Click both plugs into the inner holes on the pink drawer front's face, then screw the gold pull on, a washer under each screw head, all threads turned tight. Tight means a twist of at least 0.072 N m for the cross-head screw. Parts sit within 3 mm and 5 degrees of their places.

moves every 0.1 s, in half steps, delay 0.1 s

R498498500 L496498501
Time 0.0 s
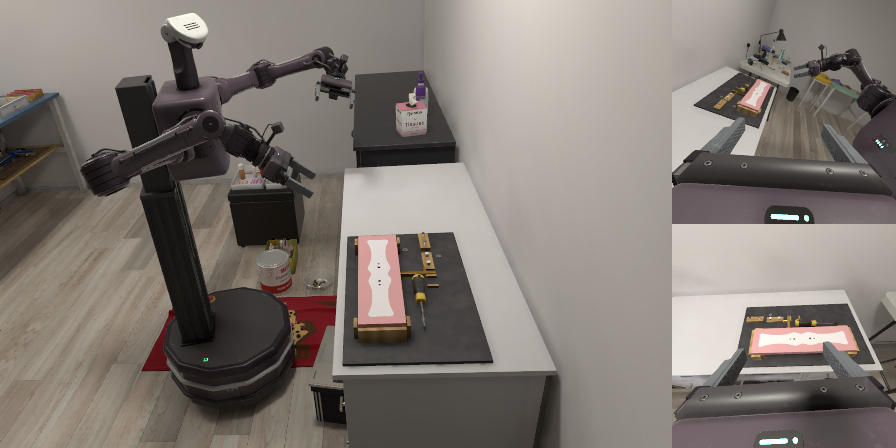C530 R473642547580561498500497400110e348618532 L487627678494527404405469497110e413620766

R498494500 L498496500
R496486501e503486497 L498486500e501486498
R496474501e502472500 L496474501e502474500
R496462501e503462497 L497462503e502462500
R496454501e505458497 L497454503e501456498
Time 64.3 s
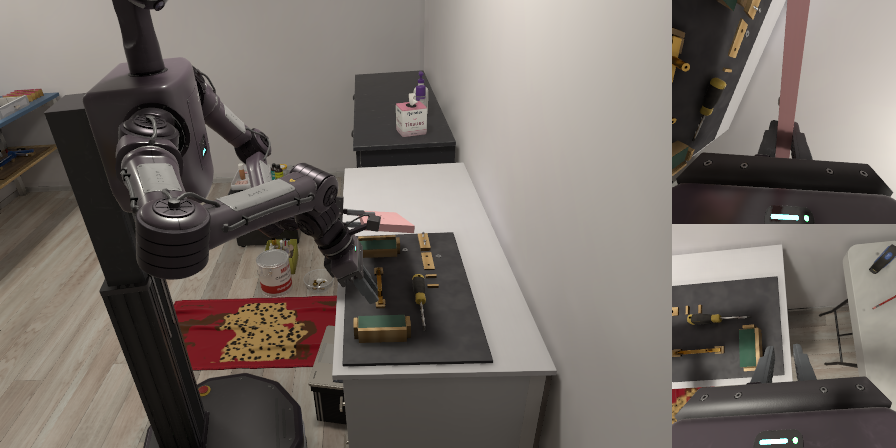C530 R507663456546589499497500400026e438585395 L512669539599512497512408537017e423638609

R496498501 L484588461543504497500
L488584468534504497500
L489580474524504498500
L493566487514502498500
L495548497
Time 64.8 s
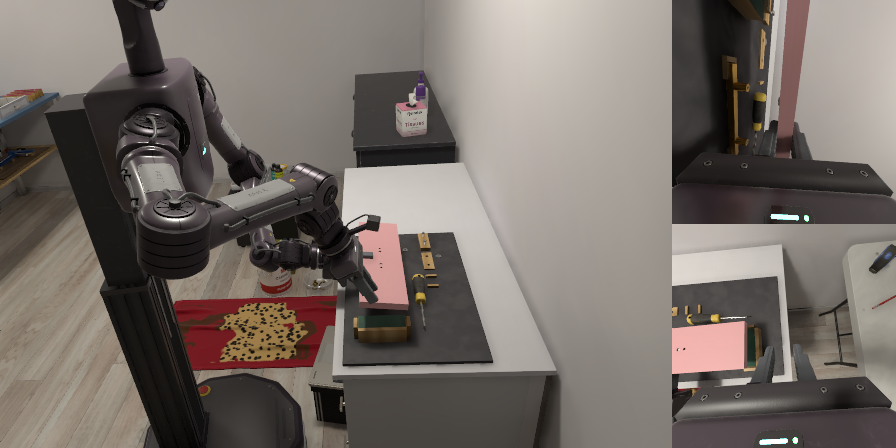C530 R507663456546589499497500400026e438585395 L509693529599511497511401502017e420646591

L497530503
L497518503
L499508502
hold
hold
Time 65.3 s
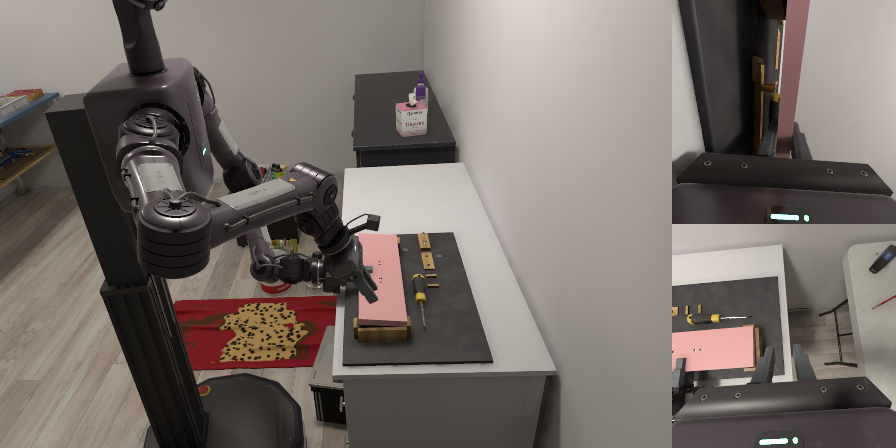C530 R507663457546589499497500400026e438585395 L509702529599510496510401501017e418648584

hold
hold
hold
R499498502
R499498504
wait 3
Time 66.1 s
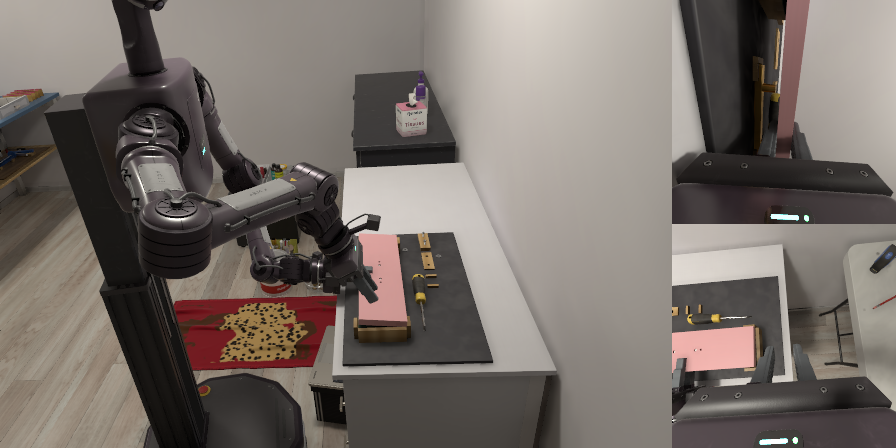C530 R507663457546589499497500400026e438585395 L509702529599510496510400501017e418649584

L497498505
Le510496506
L499494504
L499498502
hold
hold
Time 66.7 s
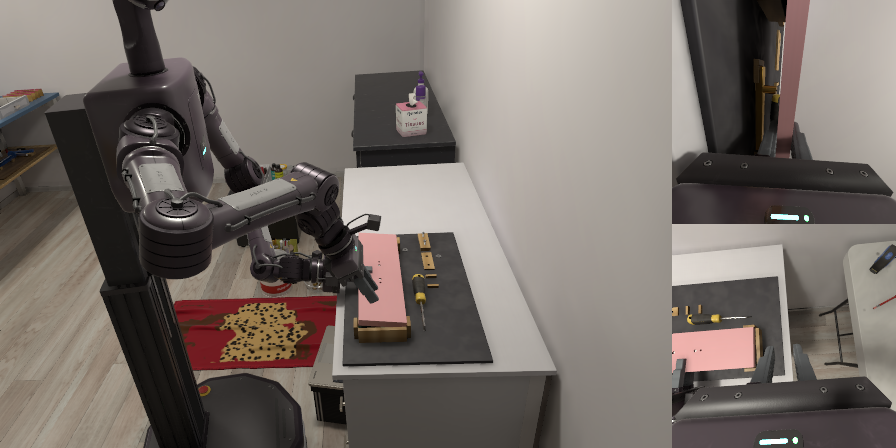C530 R507663457546589499497500400026e438585395 L509702529599511497511401499017e419648585

hold
L499498502500498500530
hold
hold
hold
hold
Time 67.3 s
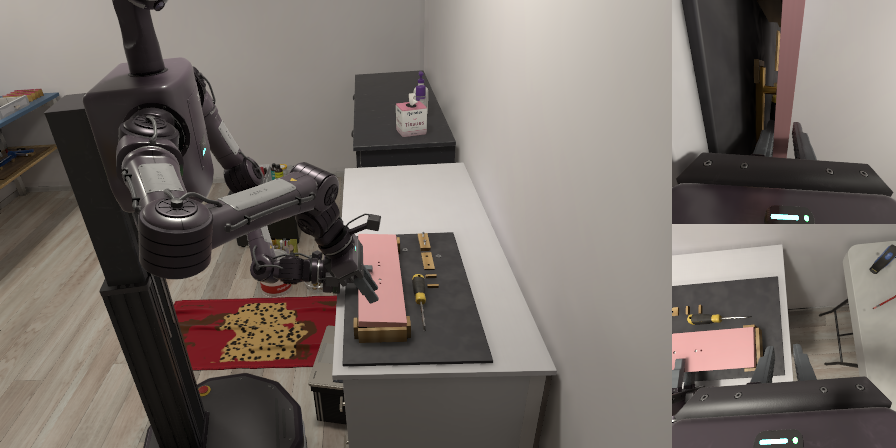C530 R507663457546589499497500400026e438585395 L509702529599511497511401499031e419648585

L498498500
L480498503
L447498503
L429484504e462508528
L435458504e455506541
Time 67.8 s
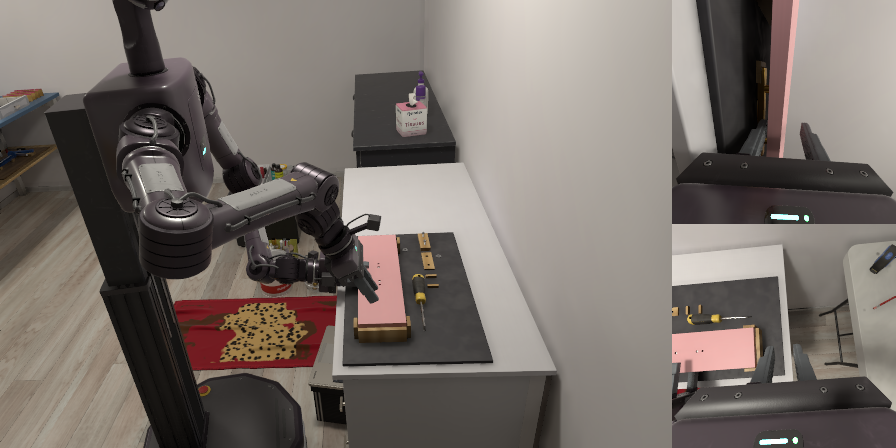C530 R507663457546589499497500400026e438585395 L504702530599511497511401499047e417649586

L450432505500500500500e454502547
L460408504e450498548
L474418503e460498535
L488458503e481498515
hold
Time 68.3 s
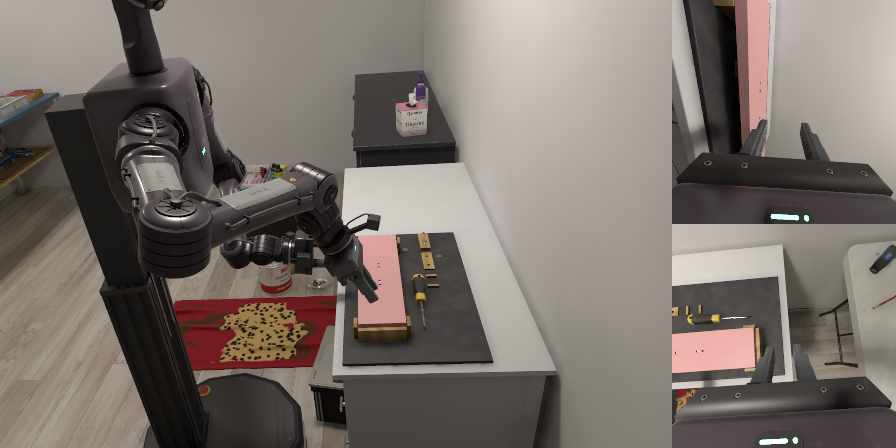C530 R507663457546589499497500400026e438585395 L491684530599512497512401499047e404649598

L500498500
hold
B502498495
B508492483
B515483465
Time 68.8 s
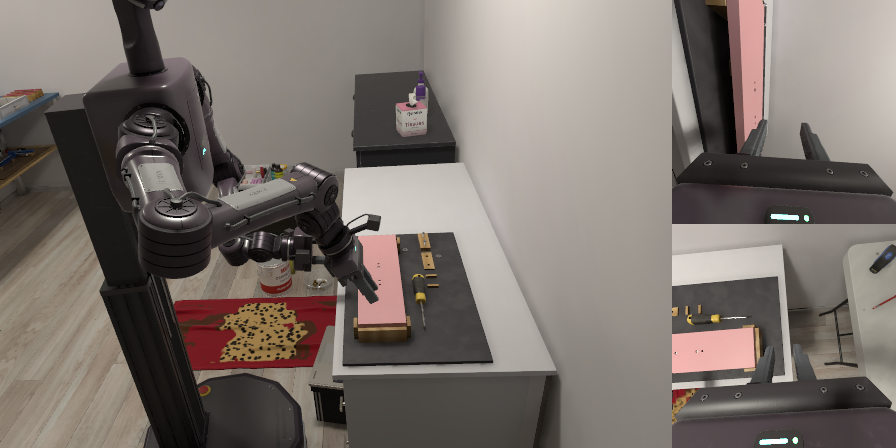C530 R507663455546589498496500400026e437585393 L491683529599511496511401499047e407649596

B522475450
B526470440
L500500494500500500500 B527469437
B526471440
B521476450
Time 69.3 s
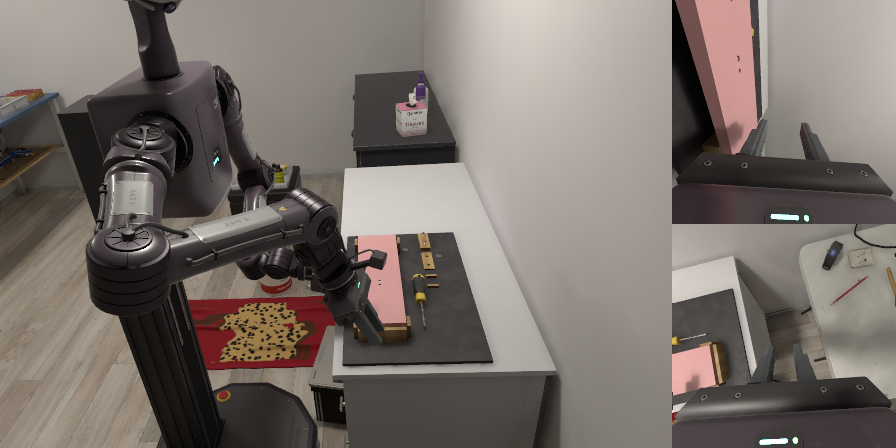C530 R507664417544589489476500403026e424585370 L506683492596512476511401497047e438649575

B515483465
R496494509500500500500 B507492483
hold
hold
hold
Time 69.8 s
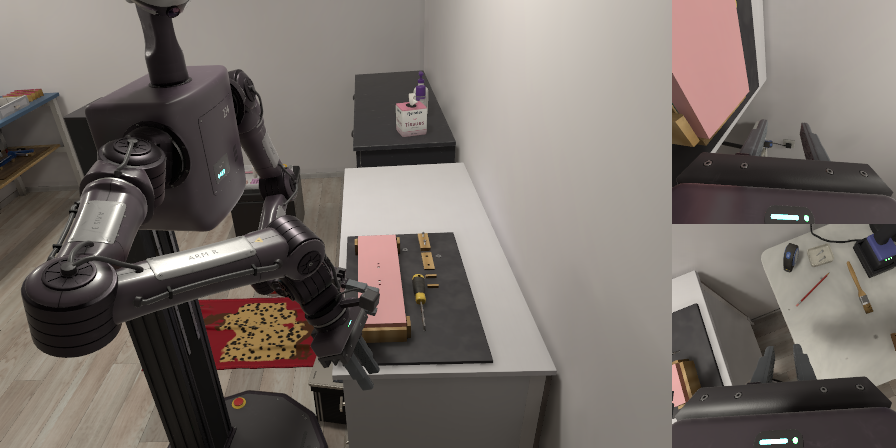C530 R503663401543589486467501406026e419585363 L509683476594511467511401496047e447649568

hold
hold
hold
hold
hold
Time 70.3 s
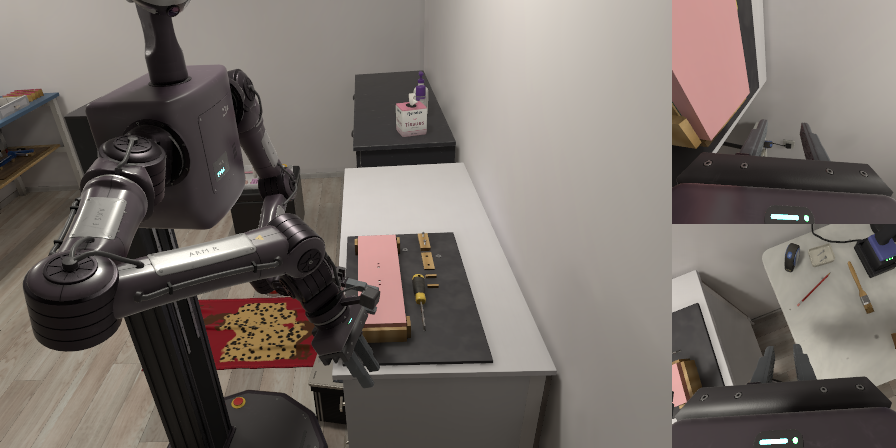C530 R503663402543589486467500406026e419585364 L509683476594512467511401496047e446649567

hold
L513496544520502507478e498486548
L528492586541504514500e507466593
L533490605549506514500e523448606
L533492605547508515500e529438596
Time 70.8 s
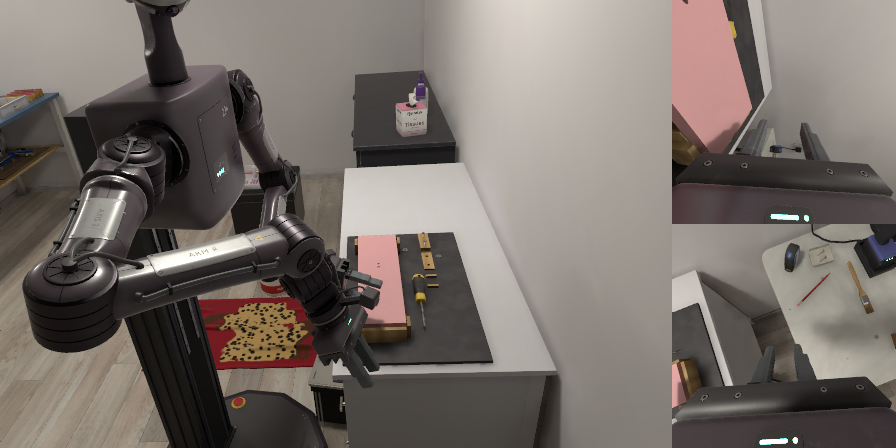C530 R503663402543589486467500406026e419585364 L512682485593522469516403481046e447646578

L533498603548510517500e528426594
L532504601546514519500
L532506601546514519500
L531508604546516517500
L531510604544518518500
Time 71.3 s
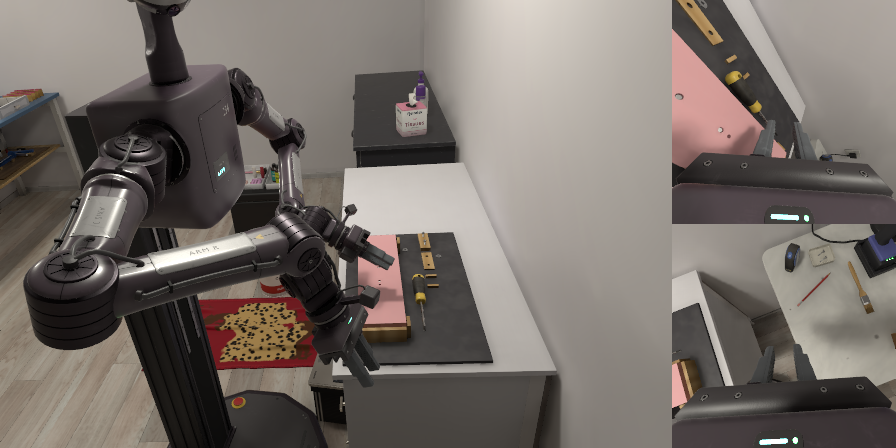C530 R503663402543589485467500406026e419585364 L521683514583550475526425439025e453625603

L528514602542520520500
L528516602541524522500
L527518605539526525500
L527520605539524525500
L525522603539526525500
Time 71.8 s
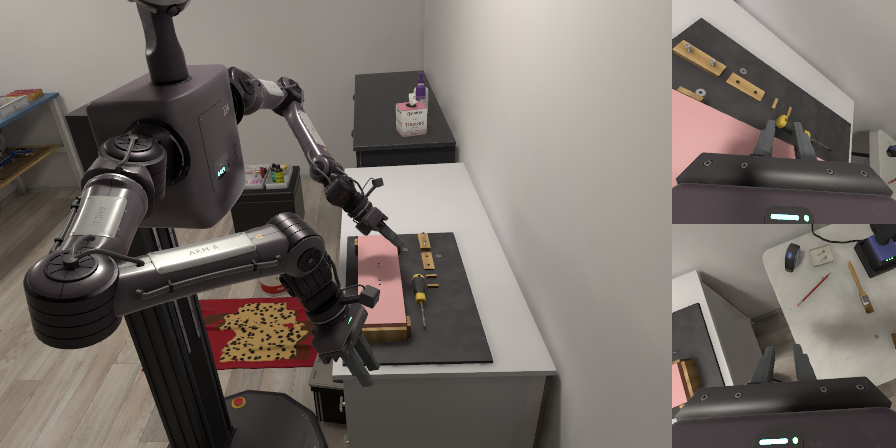C530 R503663402543589485467500406026e419585364 L530686542567572484522460411025e452600617

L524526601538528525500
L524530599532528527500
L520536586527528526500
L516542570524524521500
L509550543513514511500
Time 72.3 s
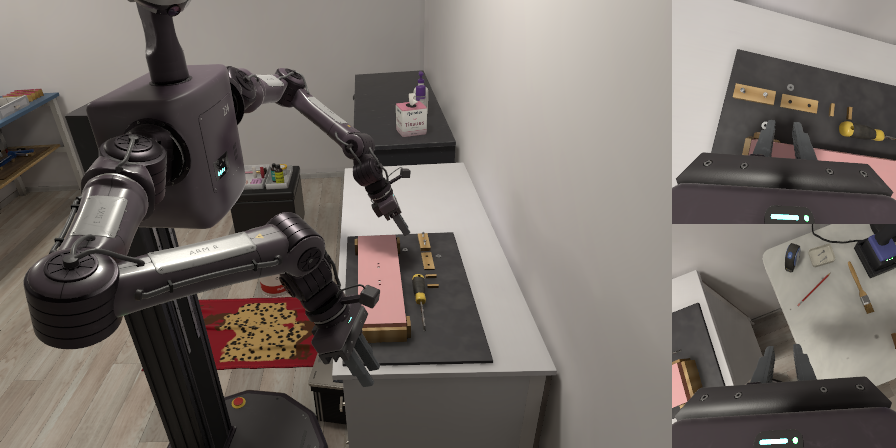C530 R503663402543589485467500406026e419585364 L537694569546589495503494400025e455596617

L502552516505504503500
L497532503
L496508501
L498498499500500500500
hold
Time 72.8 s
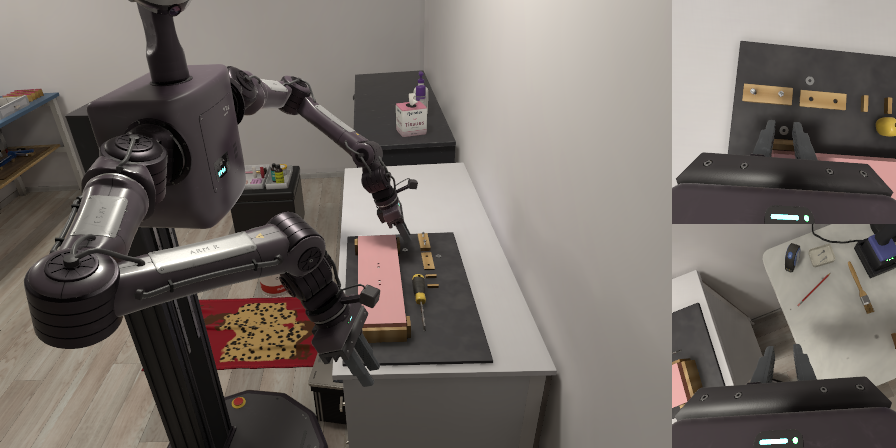C530 R503663402543589485467500406026e419584364 L538704575541591498497500400025e457600615

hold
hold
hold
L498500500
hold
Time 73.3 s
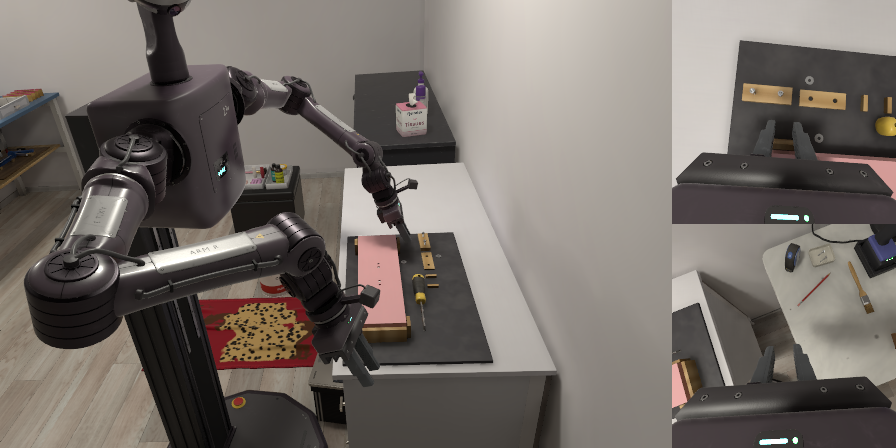C530 R503663402543589485467500406026e419585364 L538704575541591498497500400025e457600615

hold
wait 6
L490480468500500523500e540502479
L480460437502500547500e577510453
L482464428505500552500
L477488434505500550500
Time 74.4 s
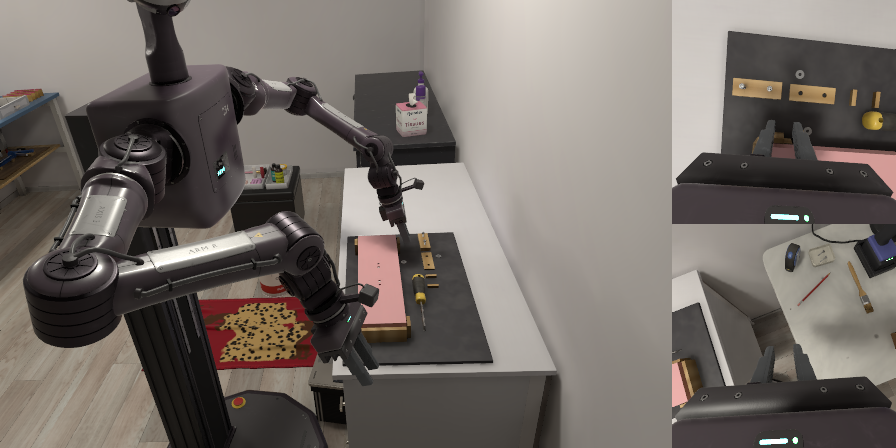C530 R503663402543589485467500406026e419585364 L536700568525597498497499400025e465601611

L482516455503500534500
L489538482502500514500
L492534500
hold
L500500500
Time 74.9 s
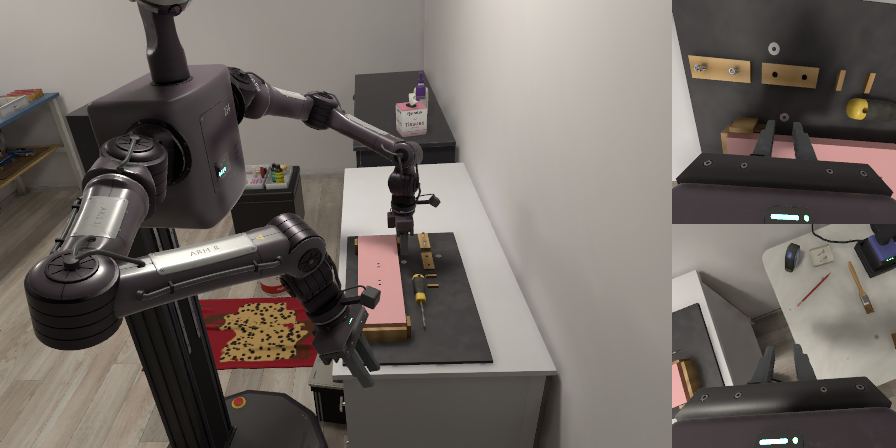C530 R503663402543589485467500406026e418584364 L533705559500600500497500400025e477608598

hold
hold
hold
hold
hold
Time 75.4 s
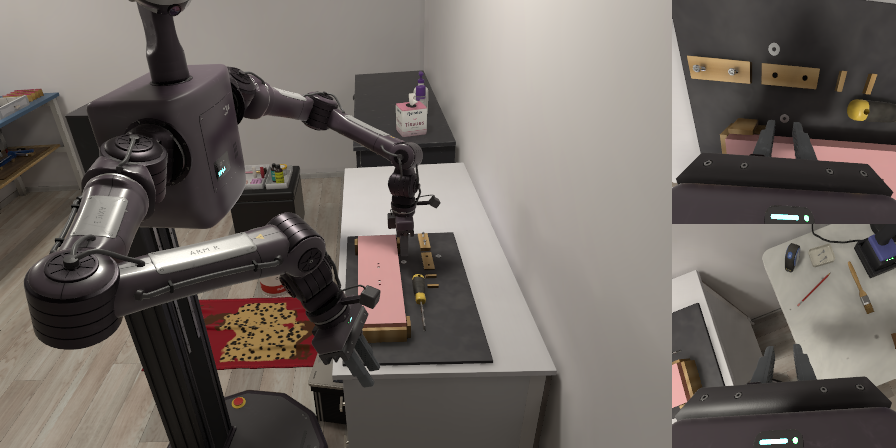C530 R503663402543589485467500406026e418584364 L533705558500600500497500400025e477608598

hold
L498518500
L498536500
L498538499
L498528500
L496518501500500500500
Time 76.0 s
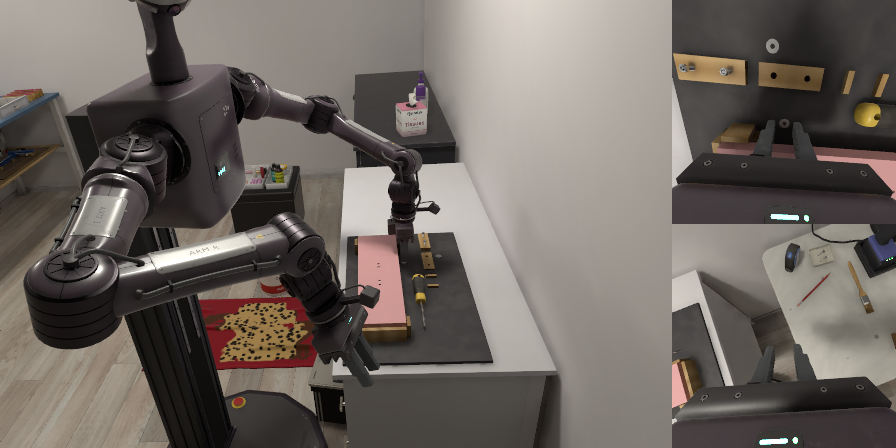C530 R503663402543589485467500406026e418584364 L533711558500600500497500400025e477610596

L496512501
L498506500
hold
L498500500500500500487
hold
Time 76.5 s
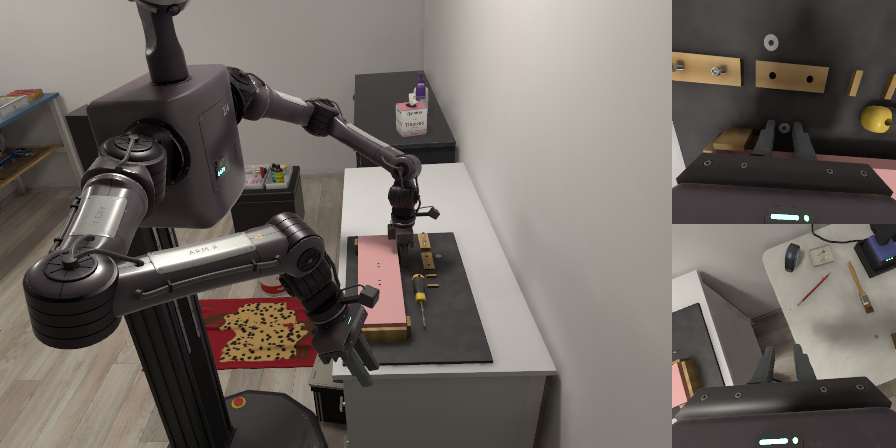C530 R503663402543589485467500406026e418584364 L533714558500600500497500400025e478611595

hold
hold
hold
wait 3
L502482501
L506460500
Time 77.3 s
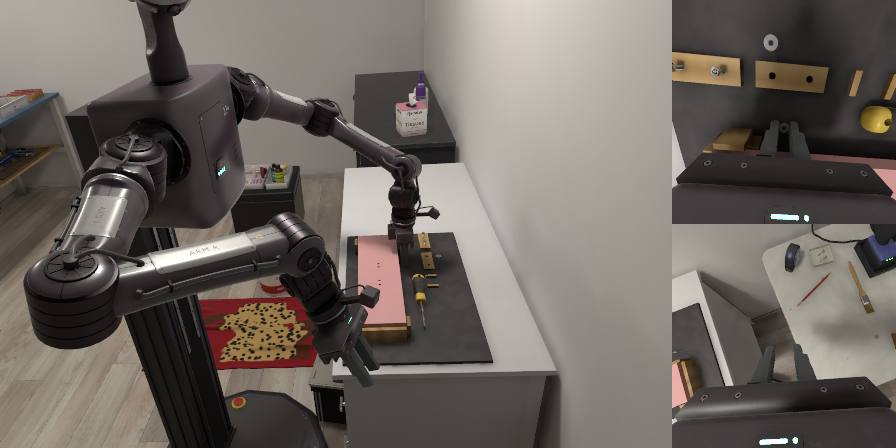C530 R503663402543589485467500406026e418584364 L533714558500600500497500400014e478611595

L508440500
L500432500
L493432496500508500500
L485440491500520500500
L472454480500538500500e505470511
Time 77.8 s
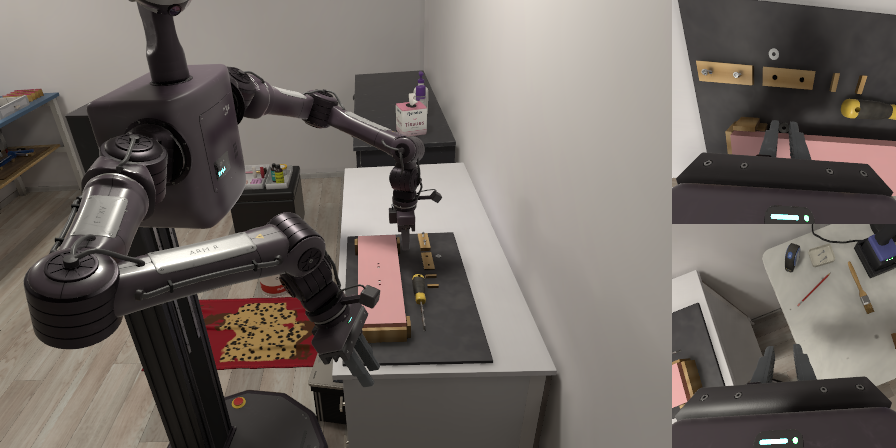C530 R503663402543589485467500406026e418584364 L534697558500600500492500400014e477605600

L461468471500554500500e506472509
L455480468500562502500
L452488467500564502500e504488501
L453494469500564500500e506484500
L455498468498564500500e506490499
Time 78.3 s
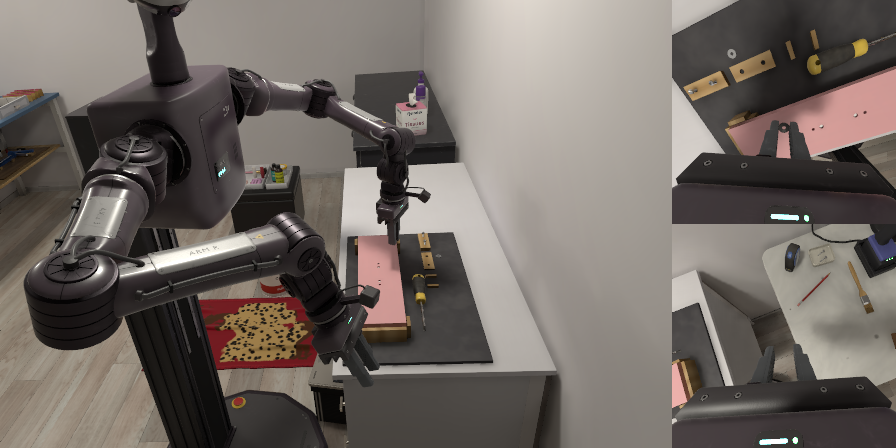C530 R503663402543589485467500406026e418585364 L523691549500600501443500418014e477599602

L455506468498562500500
L460516471500558500500
L471530483500536500500
L487536491500512500500
L494526500
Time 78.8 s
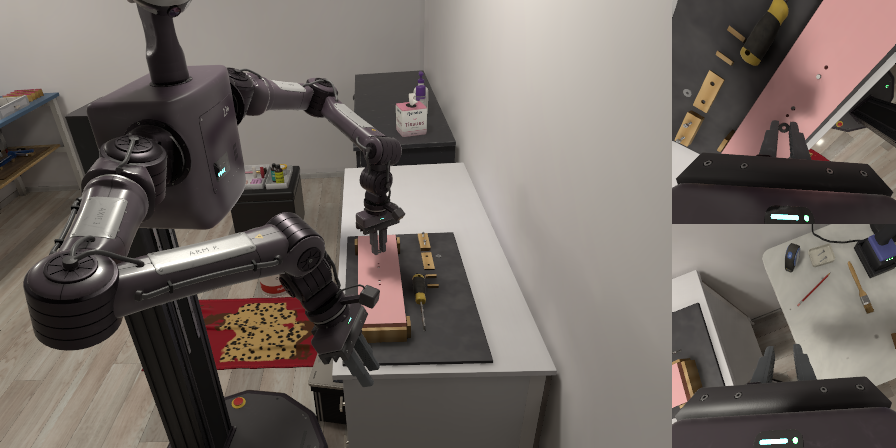C530 R503663402543589485467500406026e418585364 L514694543500600500412500452014e478600602

hold
hold
L498498500
hold
hold
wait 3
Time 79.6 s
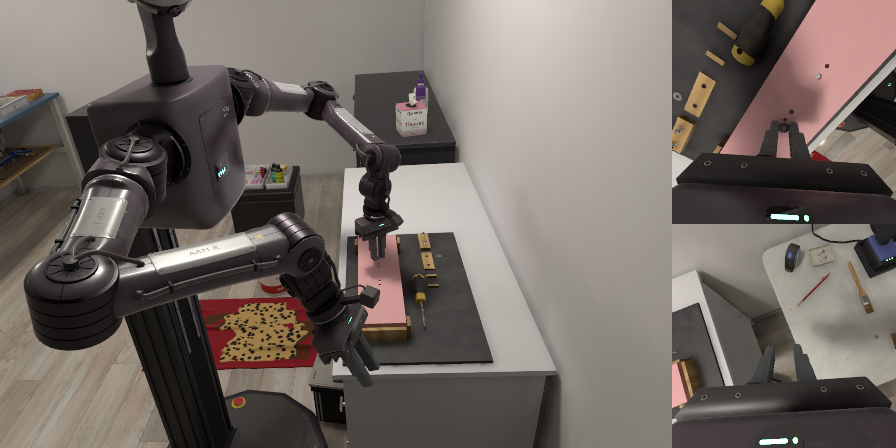C530 R503663402543589485467500406026e418585364 L513698542500600500412500452014e478601601

L501506496
L502514491
L500516494
L500514498
L498510500
L498506500
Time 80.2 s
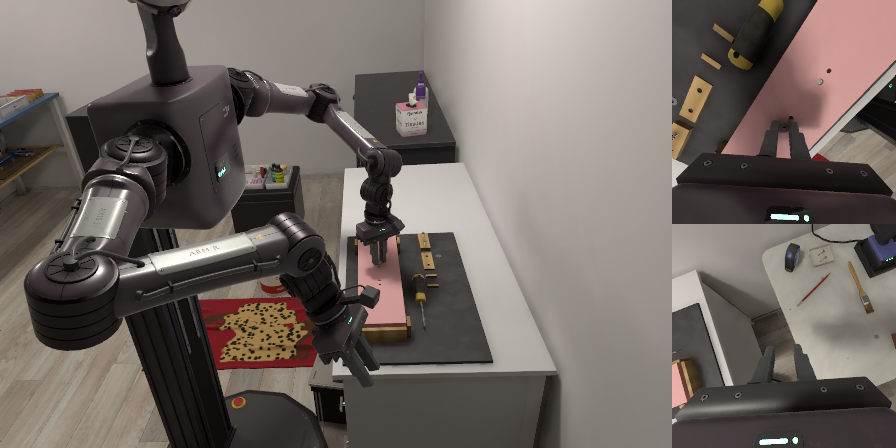C530 R503663402543589485467500406026e418585364 L514701541500600500412500452014e479603599

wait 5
L499500502
hold
hold
hold
L499500502500500500509
hold
hold
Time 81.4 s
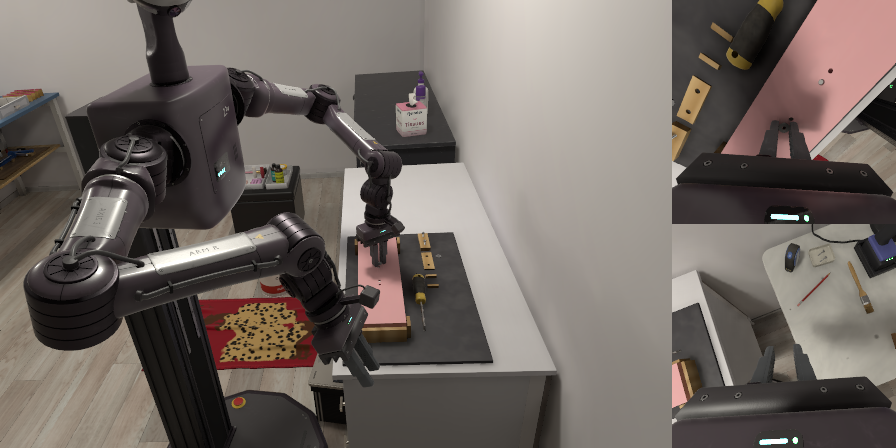C530 R503663402543589485467500406026e418585364 L514702541500600500412500452014e479603599

hold
hold
hold
L498486500
L498458500
L514440507499494496500
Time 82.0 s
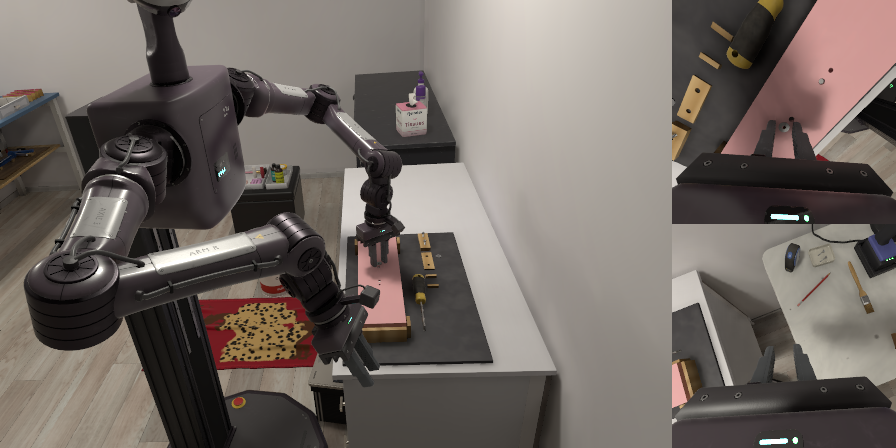C530 R503663402543589485467500406026e418585364 L514701541500600500412500452023e479603599

L537442517496484491500
L561456530490472486500
L585474540487464483500
L598488545484460479500
L600498544484458477500
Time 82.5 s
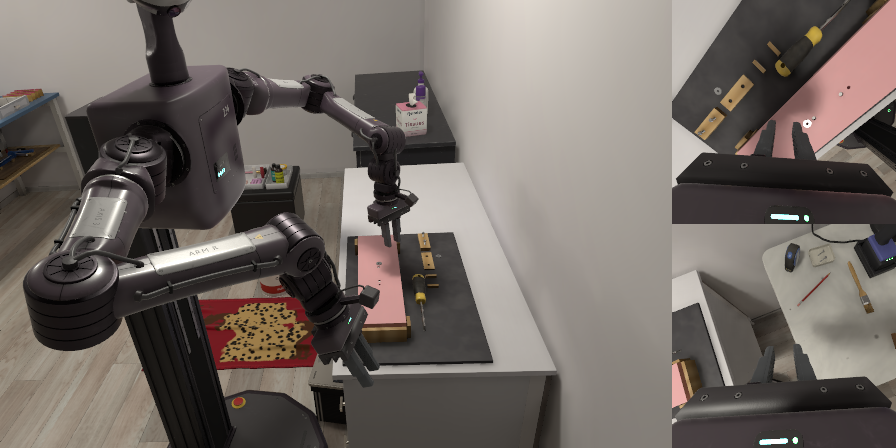C530 R503663402543589485467500406026e418585364 L530688548512599494426505433023e474597606

L598508543482458480500
L596518543480460480500
L589528541480462480500
L575542534481468484500
L553552521487478489500
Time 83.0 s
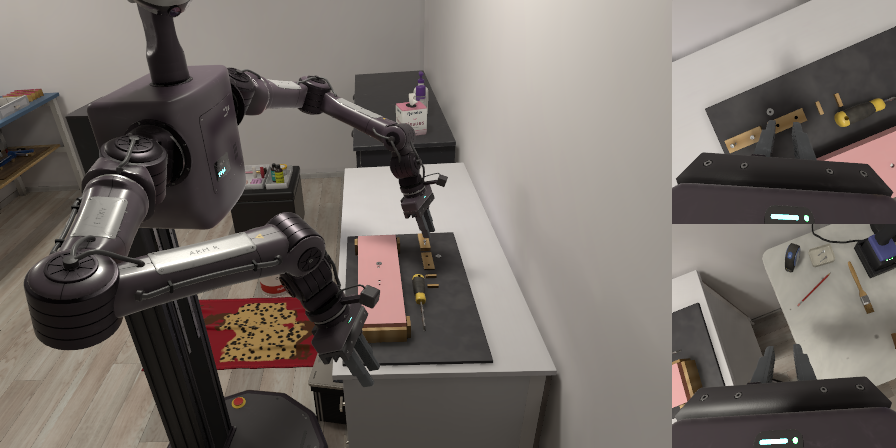C530 R503663402543589485467500406026e418585364 L554692559532594487454503411023e473599606

L525558510494490493500
L504546501
L496522499
hold
L496498501500500500500
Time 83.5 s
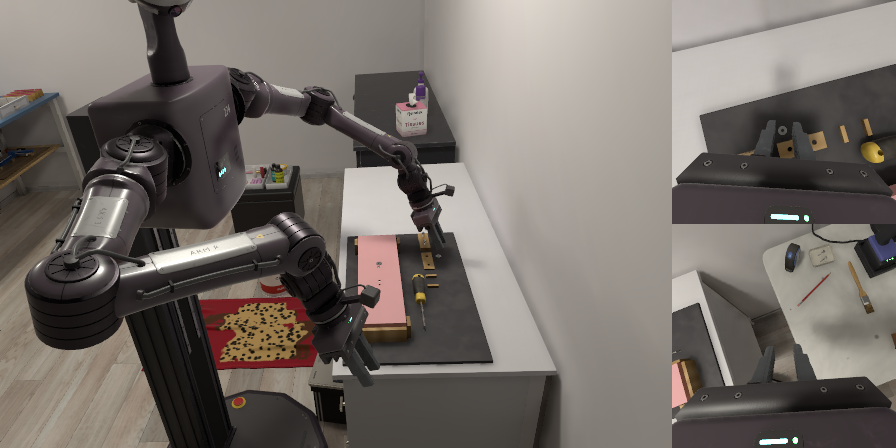C530 R503663402543589485467500406026e418585364 L561704562538591485463500407023e474605602

hold
hold
hold
hold
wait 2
L498518500
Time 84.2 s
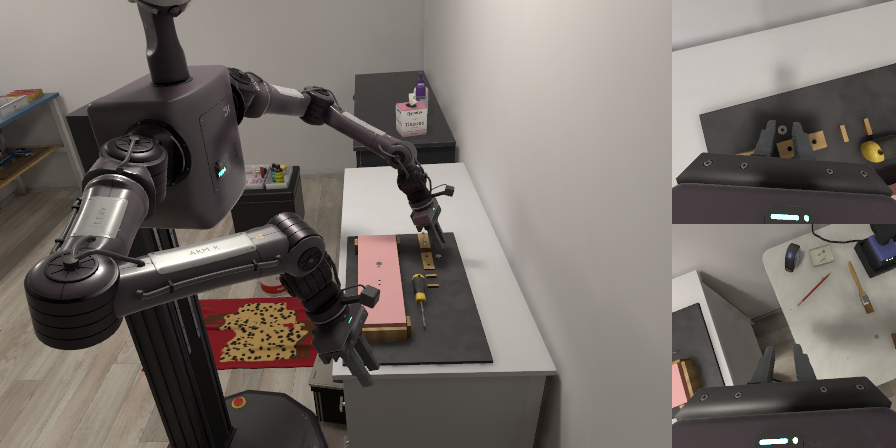C530 R503663402543589485467500406026e418585364 L561704563538591485463500407023e474605602

L500536502
L499538502
L500528500
L498518500
L498512500
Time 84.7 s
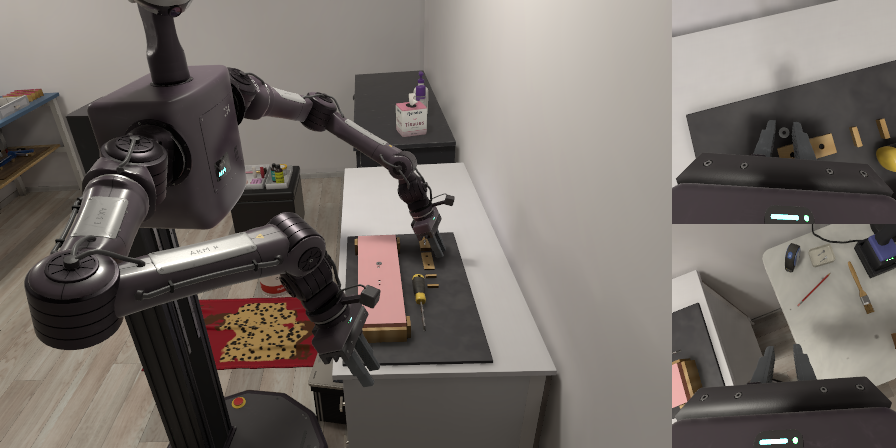C530 R503663402543589485467500406026e418585364 L562712563538591485463500407023e476609599

hold
hold
hold
L498502499500500500488
hold
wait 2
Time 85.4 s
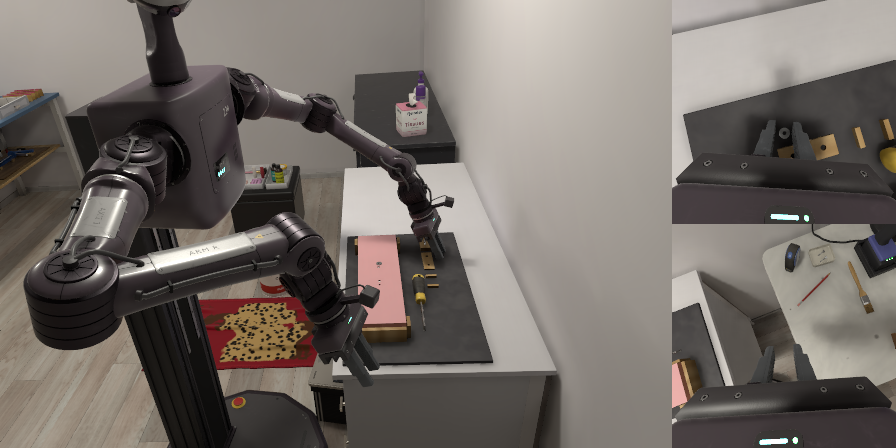C530 R503663402543589485467500406026e419585364 L562713563538591485463500407023e476609599

hold
hold
hold
hold
L498476500e503484505
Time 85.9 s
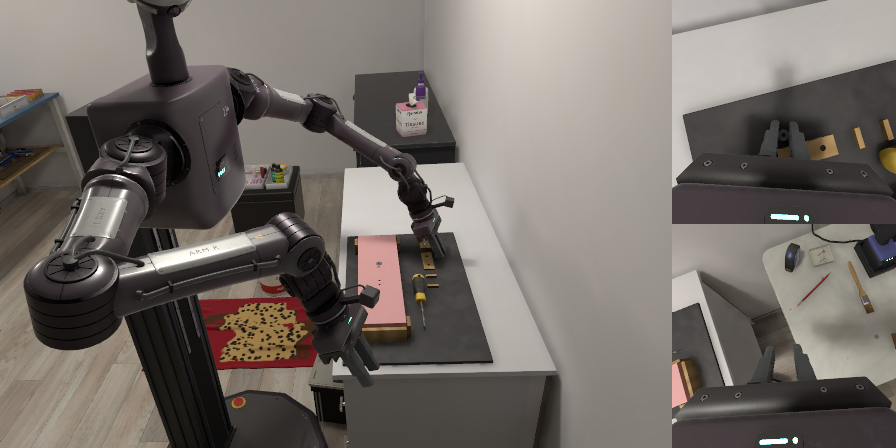C530 R503663402543589485467500406026e419585364 L562713563538591485463500407013e476610599

L496452501
L498452499
L493478498
L498492499
hold
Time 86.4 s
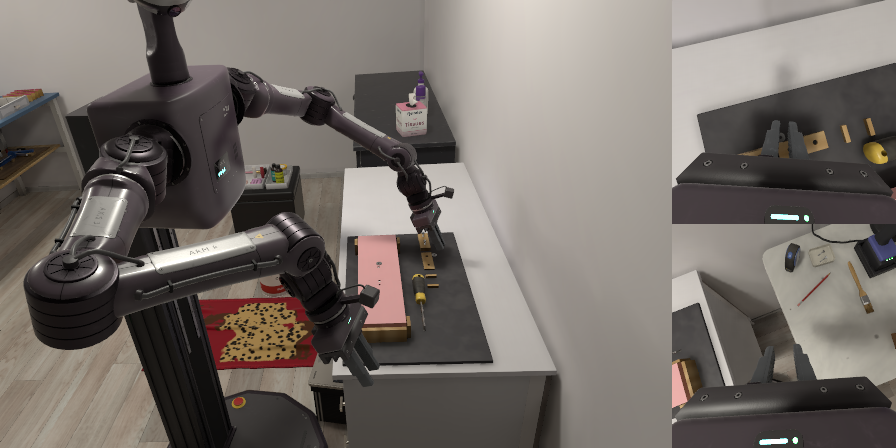C530 R503663402543589485467500406026e418585364 L561705563538591485463500407011e475605602

L498498500
hold
hold
hold
hold
L493500506504482524514
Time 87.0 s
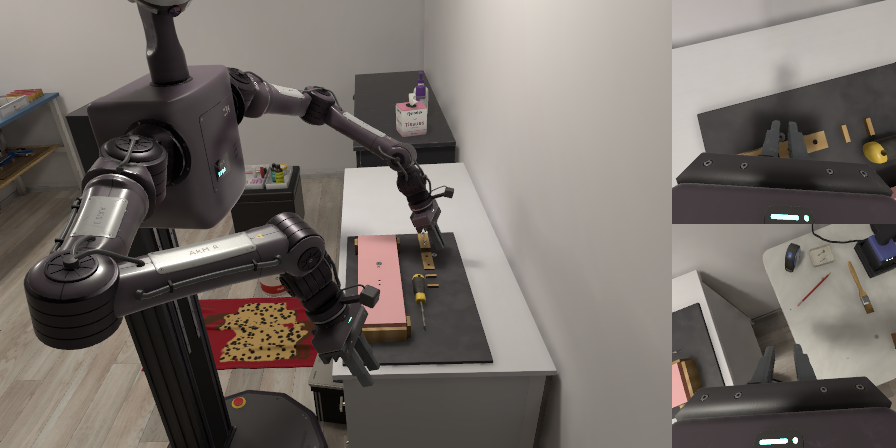C530 R503663402543589485467500406026e418585364 L561705563538591485463500407011e475605602

L488500511508464546500
L489496507511460549500
L487496505511464545500
L489494505511470534500
L490494502507484519500
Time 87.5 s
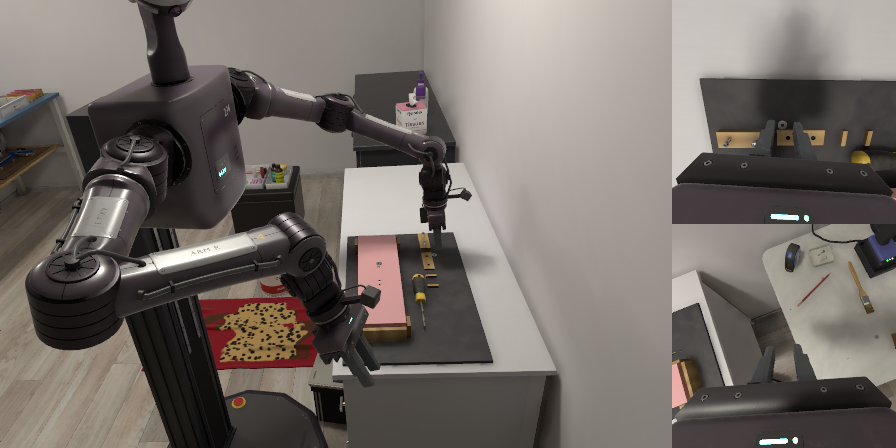C530 R503663402543589485467500406026e419585364 L559705565505600498492498400025e488606586

hold
hold
hold
hold
hold
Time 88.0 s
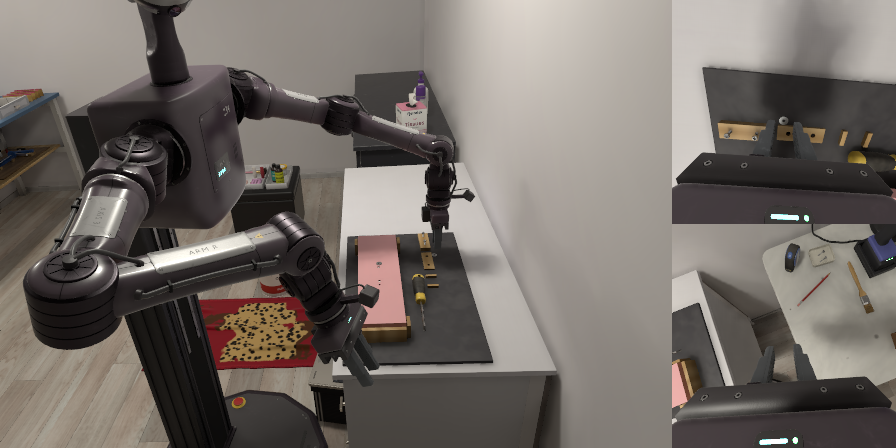C530 R503663402543589485467500406026e418585364 L558705565500600500496500400025e492606579

hold
hold
hold
L496516501
L498534500
L496536501
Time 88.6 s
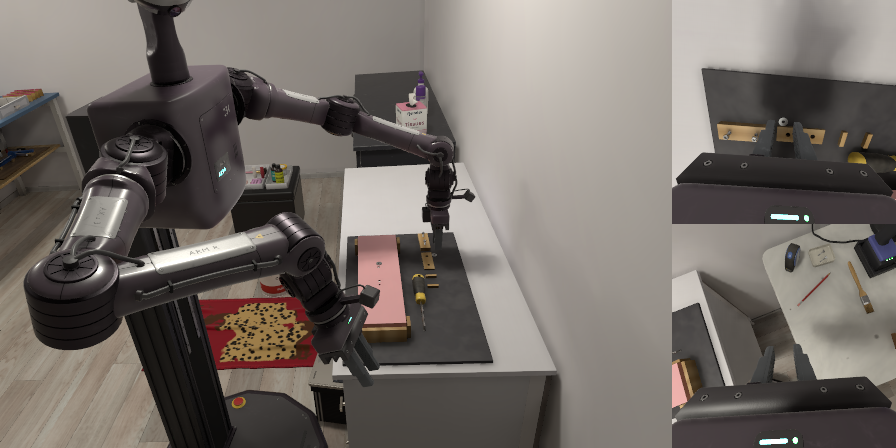C530 R503663402543589485467500406026e418585364 L558706565500600500496500400025e492606578

L498528500500498498500
L496520501
L496512501
hold
L496500499500500500486
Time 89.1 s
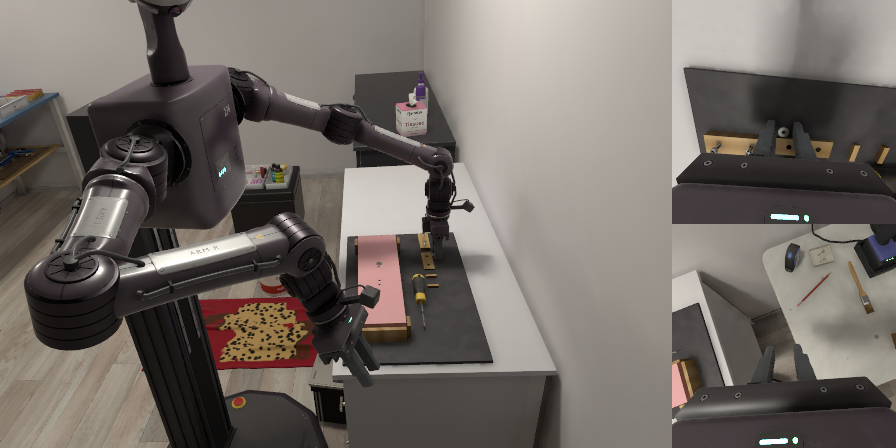C530 R503663402543589485467500406026e418585364 L559714565500600500497500400025e493610572

hold
hold
hold
hold
hold
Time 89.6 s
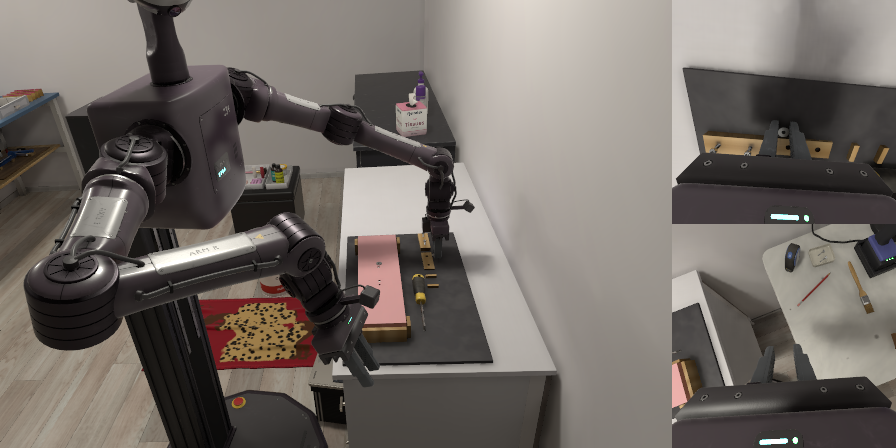C530 R503663402543589485467500406026e418585364 L559714565500600500497500400014e493610572

hold
hold
L496476501
L496452499
L493440496500504500500
L480442485500510500500
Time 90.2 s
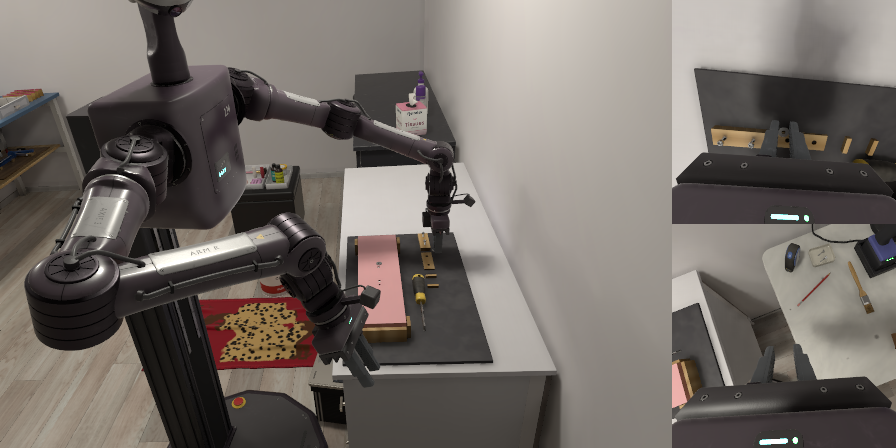C530 R503663402543589485467500406026e418585364 L559707565500600500497500400014e492608576

L460446465500522500500
L445452446500534500500e484476543
L435462434500540500500
L431468431500544500500
L431474431500546502500
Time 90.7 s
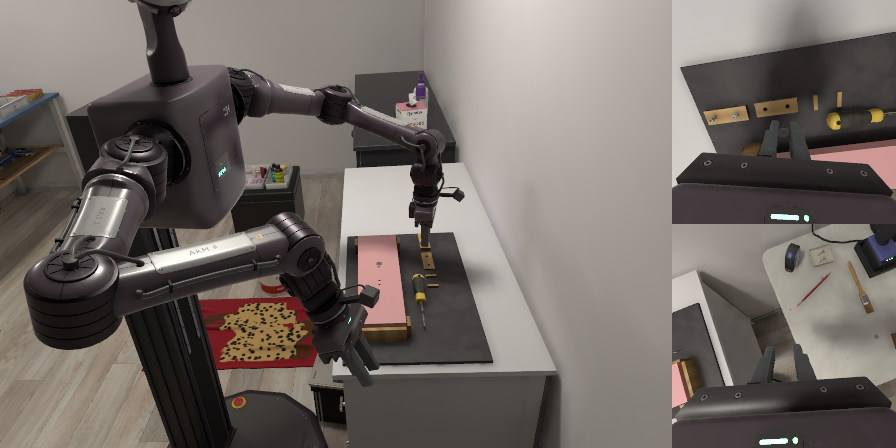C530 R503663402543589485467500406026e418585364 L546695552501600501470501405014e488602589

L431480431499544502500e504486501
L430484429498544500500e511478495
L428488430500546500500e515478488
L428494430500546502500
L431498431500546502500e520494472
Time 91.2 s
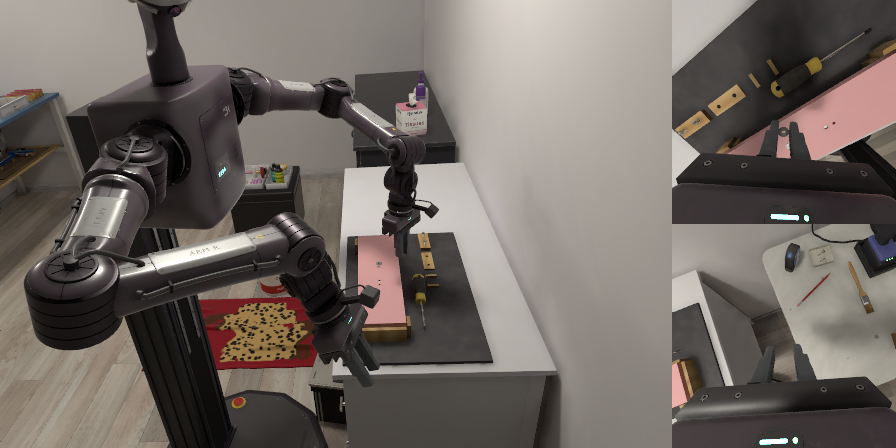C530 R503663402543589485467500406026e418585364 L528691532501600500432501427014e488597590

L431508431498546500500e522494465
L438518437498542500500e519504462
L459532461500524500500
L482538486500508500500
L494526500
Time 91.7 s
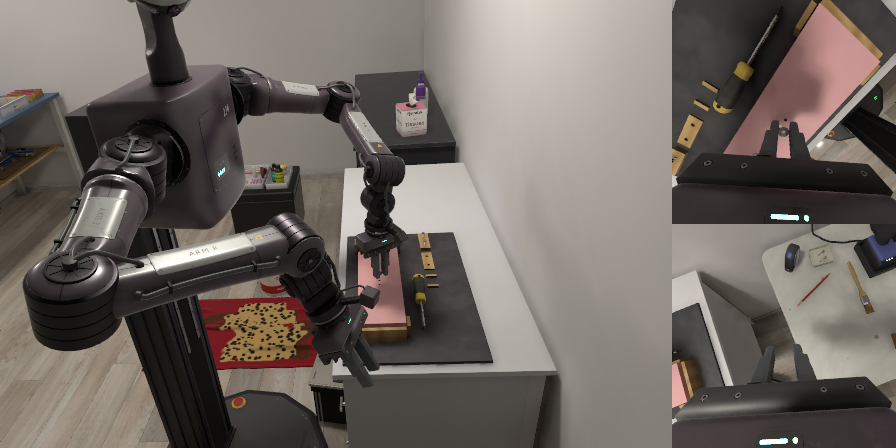C530 R503663402543589485467500406026e418585364 L513697517500600501412500453014e493599582

hold
hold
hold
hold
hold
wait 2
